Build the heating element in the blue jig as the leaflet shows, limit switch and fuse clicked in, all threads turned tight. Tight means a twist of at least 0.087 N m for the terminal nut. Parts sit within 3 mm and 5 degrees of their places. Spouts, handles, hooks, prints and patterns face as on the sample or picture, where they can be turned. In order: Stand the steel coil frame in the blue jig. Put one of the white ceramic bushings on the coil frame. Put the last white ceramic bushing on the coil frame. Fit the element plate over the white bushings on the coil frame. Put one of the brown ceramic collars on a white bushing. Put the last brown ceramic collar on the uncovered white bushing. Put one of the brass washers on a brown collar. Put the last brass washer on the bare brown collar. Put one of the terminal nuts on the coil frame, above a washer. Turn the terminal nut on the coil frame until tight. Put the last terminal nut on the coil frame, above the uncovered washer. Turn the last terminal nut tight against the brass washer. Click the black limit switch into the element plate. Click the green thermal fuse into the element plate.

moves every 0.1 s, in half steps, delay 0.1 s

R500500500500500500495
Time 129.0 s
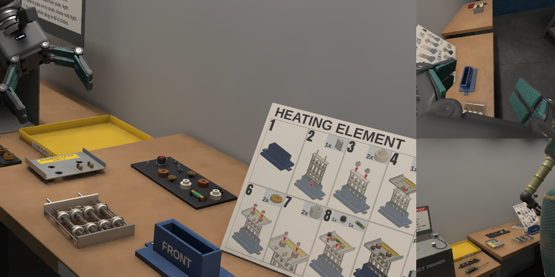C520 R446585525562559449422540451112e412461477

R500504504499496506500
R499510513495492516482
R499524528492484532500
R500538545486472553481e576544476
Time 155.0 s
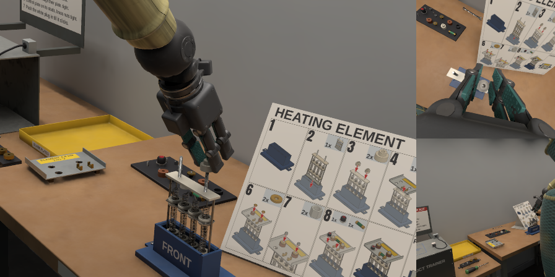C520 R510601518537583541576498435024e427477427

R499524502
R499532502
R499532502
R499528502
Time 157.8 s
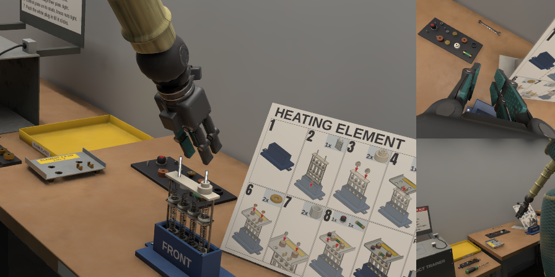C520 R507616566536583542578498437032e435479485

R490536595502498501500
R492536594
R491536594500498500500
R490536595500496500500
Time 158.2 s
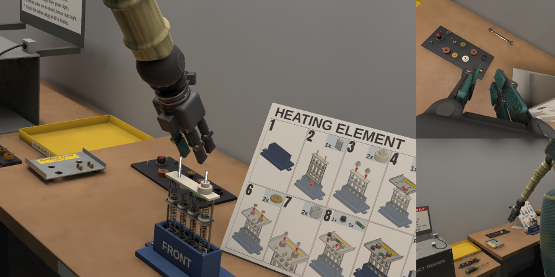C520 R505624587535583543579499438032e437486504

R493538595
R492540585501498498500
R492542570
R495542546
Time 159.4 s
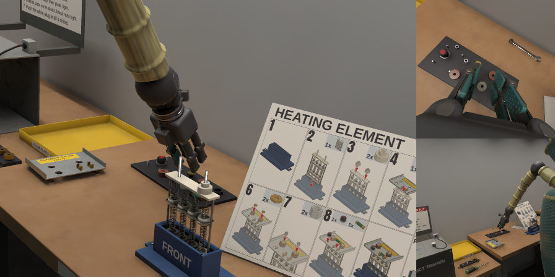C520 R504639611534583544580499440032e436500526

R503532499
R504532498
R500528500
R499520502
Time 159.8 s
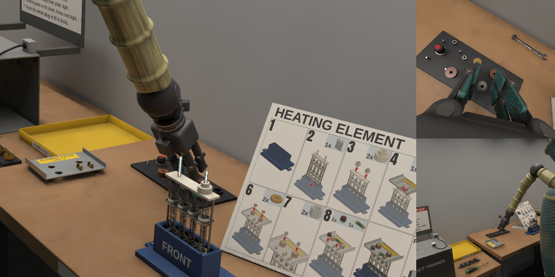C520 R505647610533583545580500441032e439505529

R500516500
R500512500
hold
hold
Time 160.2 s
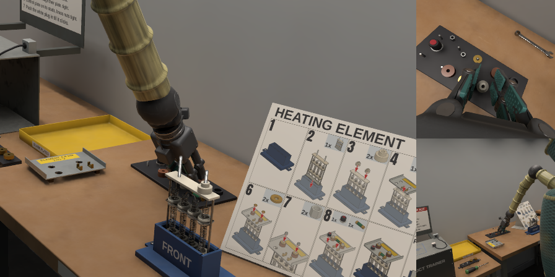C520 R505650611534583545580500441032e439506530

hold
R501500498500500500486
hold
R498500499
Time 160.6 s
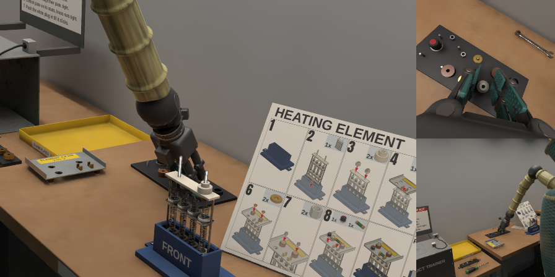C520 R505650610534583545580499441029e439506530

hold
hold
R499500502500500500492
hold
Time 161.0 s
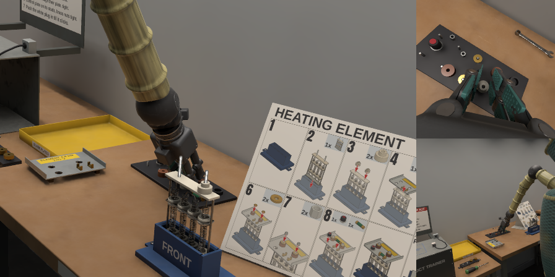C520 R504650610534583545580499441024e438506531

hold
R500500500
R500492500
R500478500
R500458496
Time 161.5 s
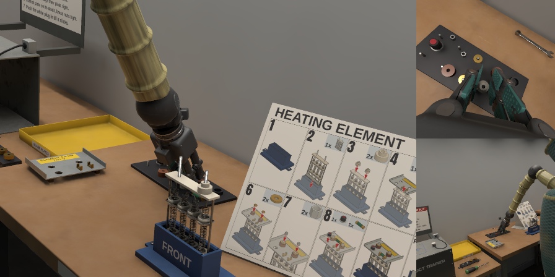C520 R504649610534583545580499441024e438505529

R500440488500502500500
R501432472500506500500
R498434450499508502500
R500438432500510500500
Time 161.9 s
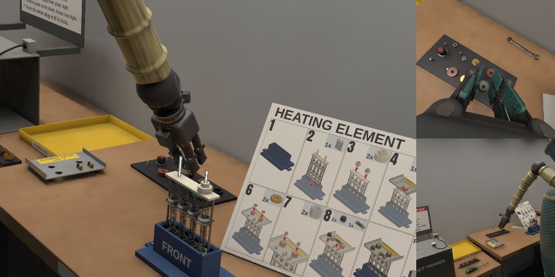C520 R504636606535583544579499438024e435494521

R501444418500514500500
R502450414500514500500
R500452413497514501500
R501452411497516501500
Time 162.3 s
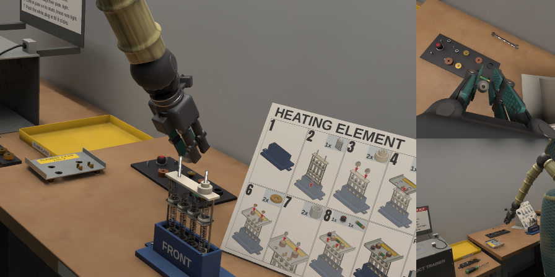C520 R504624588539582541572500431024e428482512

R500450413500516500500
R500450413500514500500
R502450414499514502500
R503450412499516502500
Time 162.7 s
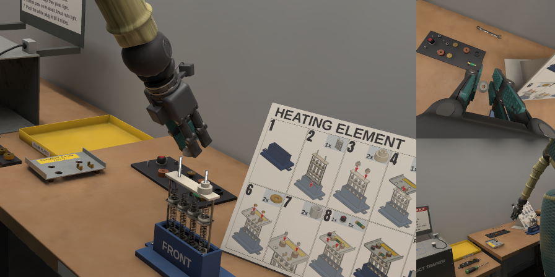C520 R504613569543582536565500424024e420471500

R501450411498516499500
R500450413498514499500
R500450413500514500500
R502454414500514500500
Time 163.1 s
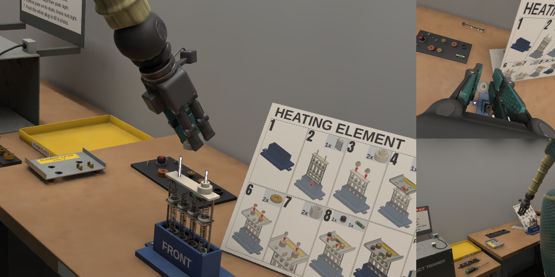C520 R504604552547582532557500418024e414465490

R503460419499514502500
R500478443497512501500
R500502469
R500514493
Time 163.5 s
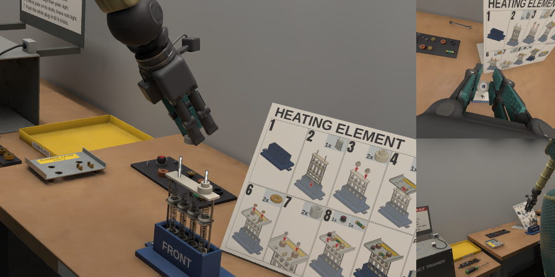C520 R504596535549583527548500412024e408459479

R500510500500500500500
hold
hold
hold
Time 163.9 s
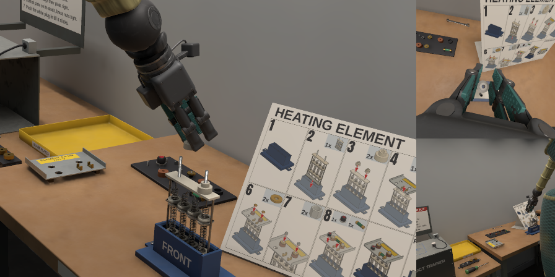C520 R504598534550583527548500412024e408459480

hold
hold
R501500503
hold
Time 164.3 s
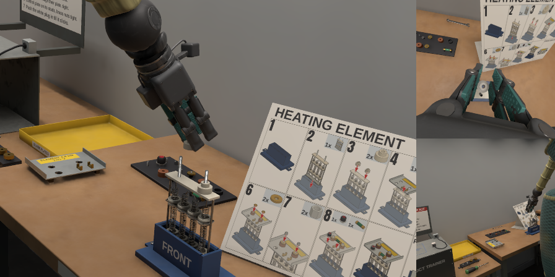C520 R504598534550583527548500412024e408459480

hold
hold
hold
R491500492
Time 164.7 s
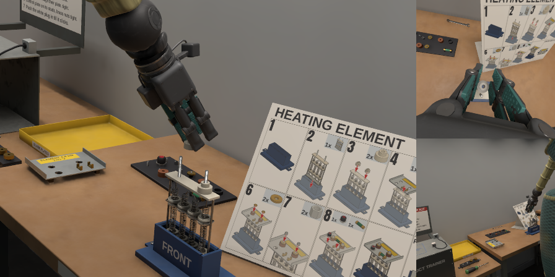C520 R504598535550583527548500412024e408460480

R483502485
R480504483
R482506487
R490508494
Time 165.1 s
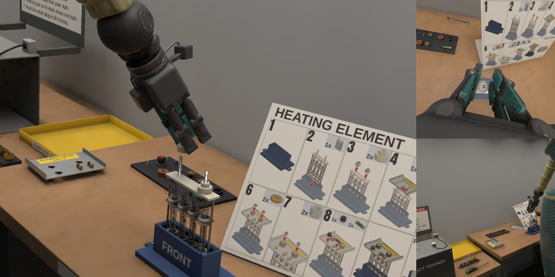C520 R500599532550583527548500412024e405458481

R497508498
R500508500
R500510500
R500510500
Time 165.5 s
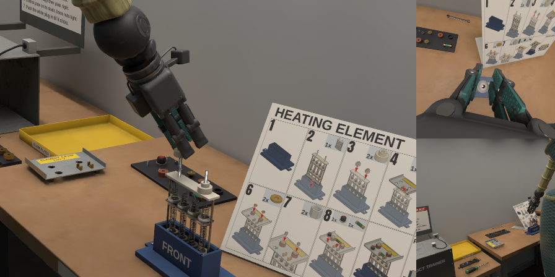C520 R500601531549583527548500412024e406459483

R499512502
R499524502
R500534500e511514542
R499534502e512514541
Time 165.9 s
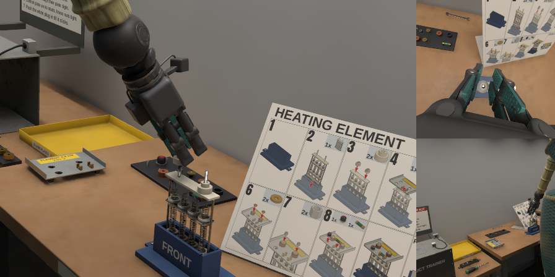C520 R500605531549583527548500412024e407460487

R497528501e512512531
R498520499e507510523
R500514500e504508517
Re502504508
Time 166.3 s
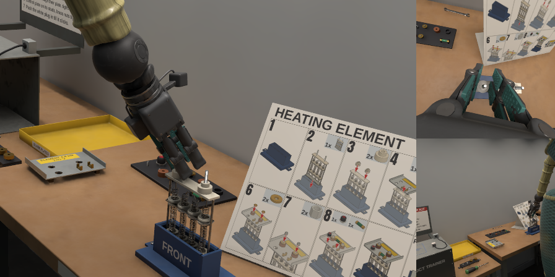C520 R500610531550583527548500412024e409463495

Re502500504
Re503500502
Re503502499
hold
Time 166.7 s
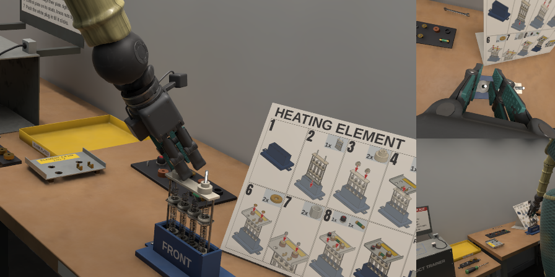C520 R500610531550583527548500412024e409463495

hold
R500504500500500500510
R500504500500500500508
hold
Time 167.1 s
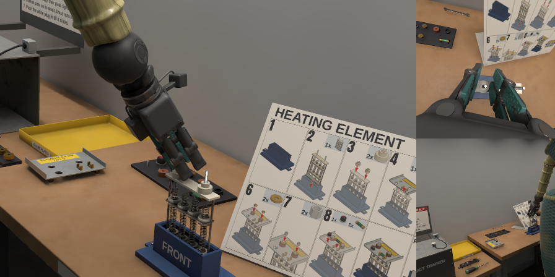C520 R500610531550582527548500412034e409463495

hold
R500502500
R500486500
R499466502
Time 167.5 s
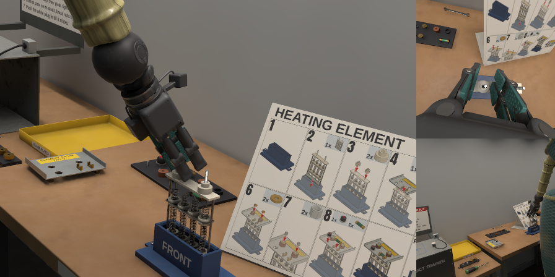C520 R500610531550583527548500412032e409462494

R493446512499496502500
R483438527497488501497
R475460552496476502500
R464490574494468506495e531508442
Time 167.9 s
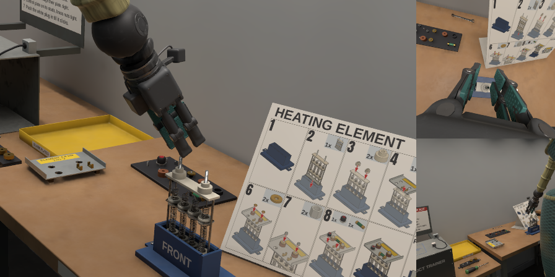C520 R497599535548583529553499415029e406459482

R461510582492464505500e546520460
R457514584492462505500e556528462
R457514584494464506500e564534462
R458514582494464506496e569542468
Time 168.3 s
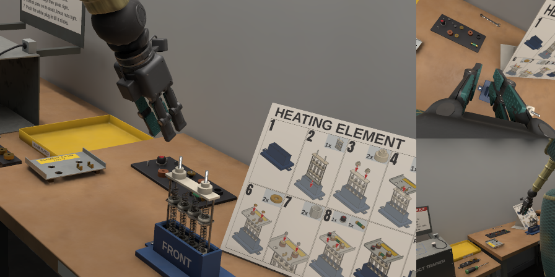C520 R488601556534587535576496435027e417464471

R458516582494462506500e573546473
R458514582494462506500e574552480
R457514581494462506500e572556490
R457516581496462507496e570560501
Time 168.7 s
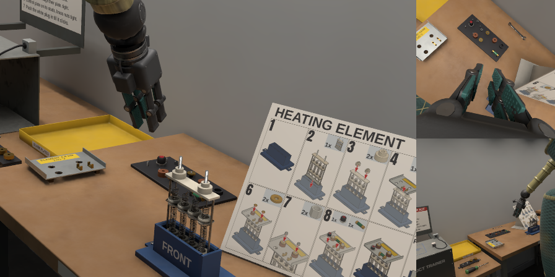C520 R479604573521590538591496459023e432474469

R458520582497464505500e569562510
R457524581500464504500e567566518
R458530580504462505500e565568521
R459534578507462504500e563574523
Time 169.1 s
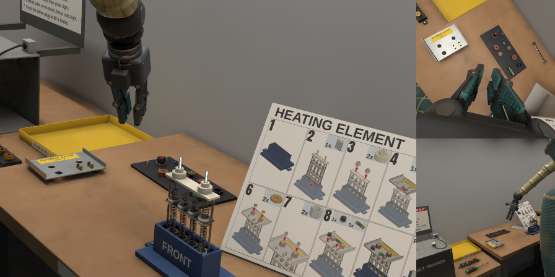C520 R471608589509591539598498482019e443484471

R460536576508464503500
R460536576508464503497
R459536578508462503500
R460536579510462504500e551588539
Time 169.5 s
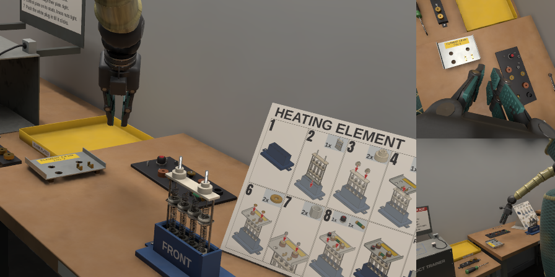C520 R461616608493590544599501514016e458505480

R462538577510464504500e545588545
R459536578510464504500e542594547
R457538577509462501500
R458538575509464501500
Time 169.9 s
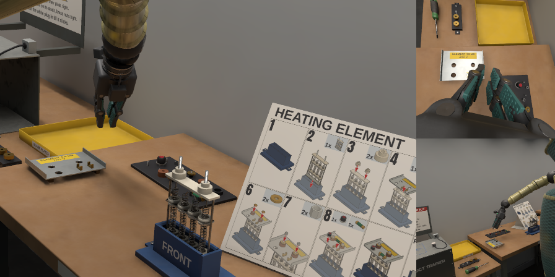C520 R453624625479587545591501541016e467524491

R462542568508468503500
R470544557506472501500
R482544533504484500500
R492536514503494502500e503530518
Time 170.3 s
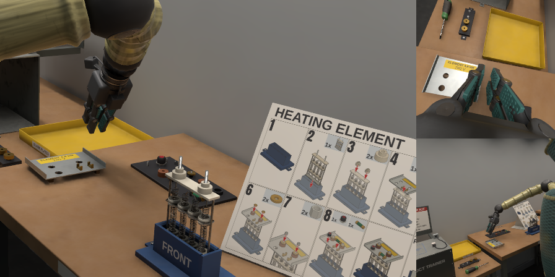C520 R447634637469585543581500558016e470541501

R496520502e501512506
R500506500500500500497e501504503
hold
hold
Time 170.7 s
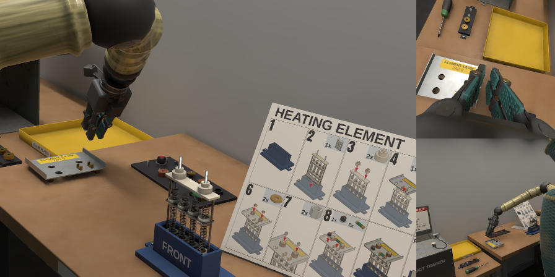C520 R447636637468584543581500559013e470542502

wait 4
R499500497
hold
hold
hold
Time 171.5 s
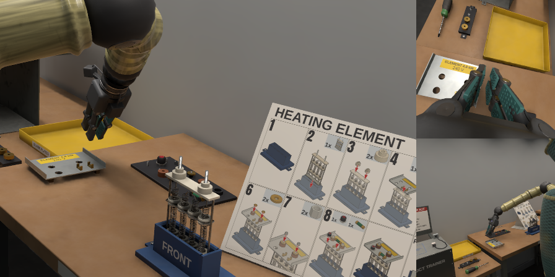C520 R447636637468584543581500559013e470542502

R498510499
R498524499500498500500
R497532501500496500500
R497532501
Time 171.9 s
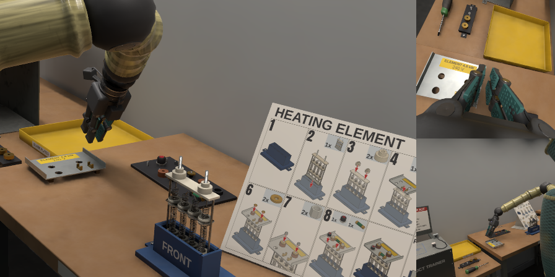C520 R446639636468584543580500560013e471544502

R498528499501498498500
R498524499
R500522500
R500518500
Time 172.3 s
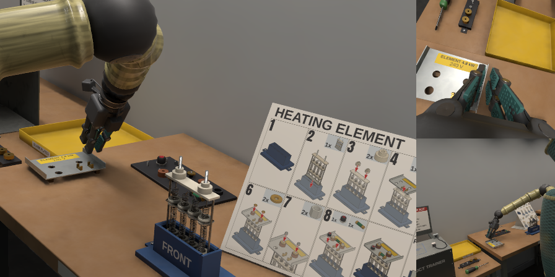C520 R446646636468584543579499561013e471549503

R500514500
R498508499
R500504500
R500502500
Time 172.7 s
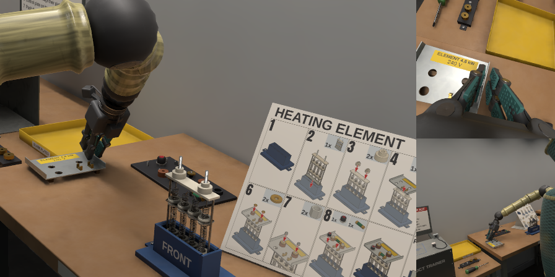C520 R446648636468584543579499561013e471550503

R499500502500500500487
hold
hold
R498500499
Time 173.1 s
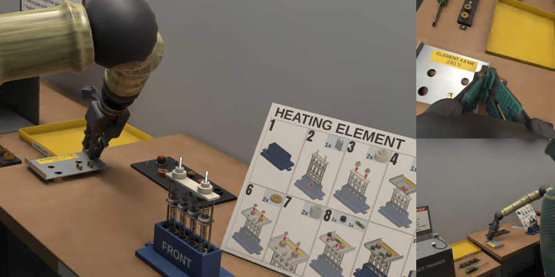C520 R446649637468584543579499561002e471550504

hold
hold
R500500500
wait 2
R500484500
R501466498e497476493
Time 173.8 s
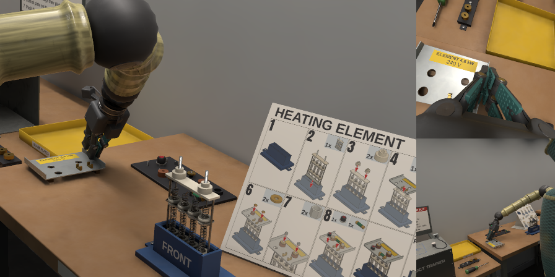C520 R446648636468584543579499561002e471550503

R506444490500504500500e496460483
R514430478499508502500e498450466
R526434455497514501500
R538444434496522500500
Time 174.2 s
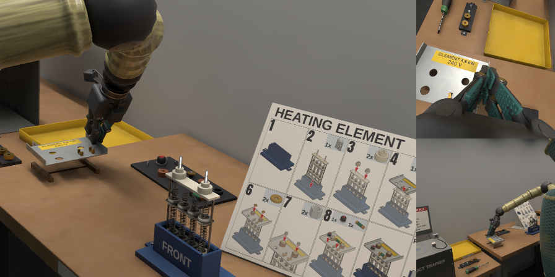C520 R449635631471585545583499556002e471539496

R544454421496528500500
R547458416496530500500e488428420
R548462415494530501500e484430424
R550462416494528501500e479432428
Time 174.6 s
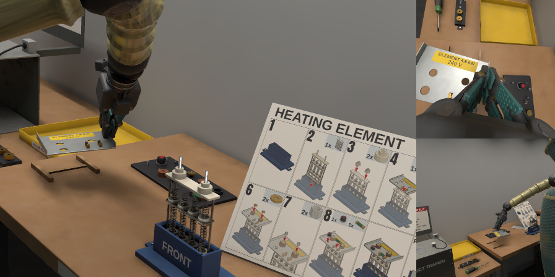C520 R459626613482586548593500536002e468523479

R550462416496528500500e475434430
R550462416496530500500
R550462416494530499500
R550462416494530499500
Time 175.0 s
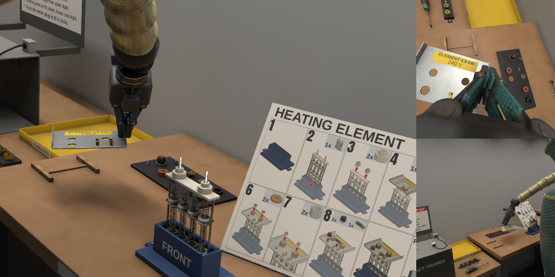C520 R470618594493587549599500514002e462509463

R550462416496530500500
R551462414496532500500e456444442
R548462415496530500500e453444447
R548460415494530499500
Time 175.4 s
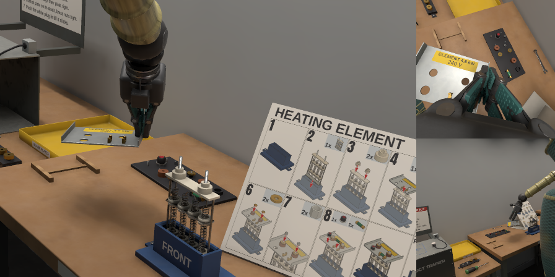C520 R480611578504588548600499494002e456500452

R550460416494530499500
R551462414496530500500
R552466412496532500500e456462454
R551468414498532499500e454462460
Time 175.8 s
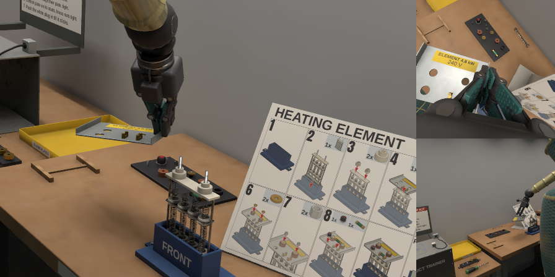C520 R490603559514589544596499471002e446491440

R551470414498530499500e455468458
R552474412501530498500e457474459
R554478409502532497500
R554480409504530498500
